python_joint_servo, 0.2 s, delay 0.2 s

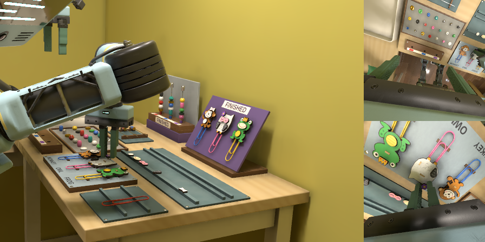R joints 153 32 -103 114 -70 83 35, 456 -107 27, 0 0 -100, -68 73 0, 14. L joints 168 38 -84 96 128 -115 68, 425 193 264, 0 0 -100, 0 -100 0, 110. Torso joints 235. Base. Camera -38 -1115 346, 57 80 -20, 82 -57 5
right.servo_j([2.669, 0.552, -1.792, 1.984, -1.216, 1.441, 0.618])
right.gripper.move(0.014)
left.servo_j([2.931, 0.669, -1.465, 1.676, 2.237, -2.010, 1.194])
left.gripper.move(0.110)
torso.move(0.235)
base.move(0.000, 0.000, 0.000)

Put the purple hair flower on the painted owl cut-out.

right.servo_j([2.662, 0.562, -1.793, 1.999, -1.230, 1.431, 0.612])
right.gripper.move(0.010)
